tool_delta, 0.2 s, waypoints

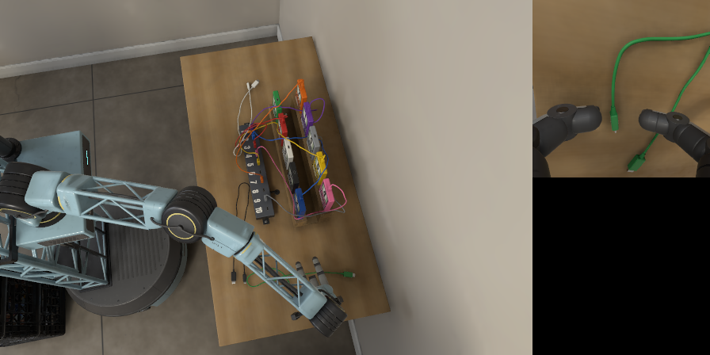R 178 1392 85, 5 97 23, -32 -21 92, 37, tips 0 -32 158, 30 124 157, 0 28 160, -30 122 160. Base. Camera 1420, 0 94 35, 100 0 0

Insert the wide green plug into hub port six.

R498504485500500500499t500501500i500500500m500500500r500504496 B500500500
